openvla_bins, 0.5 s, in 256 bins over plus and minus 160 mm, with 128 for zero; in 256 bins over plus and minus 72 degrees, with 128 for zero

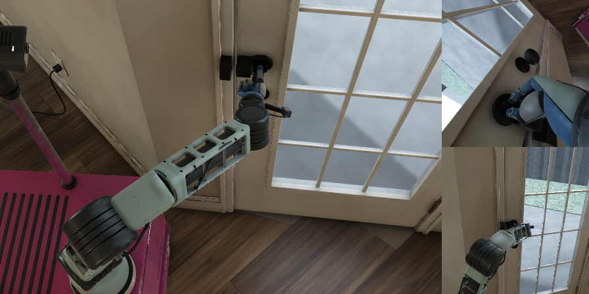R 98 -192 1459, 14 -95 28, -12 27 96, 4, tips 11 29 104, 19 45 106, 5 47 106, -9 36 47, -19 35 43. Camera 2322, -2 -45 -89

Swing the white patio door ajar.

128 136 124 128 127 126 0 128 128 128 128 128 128 128 128 128 128 128 128 128 128 128
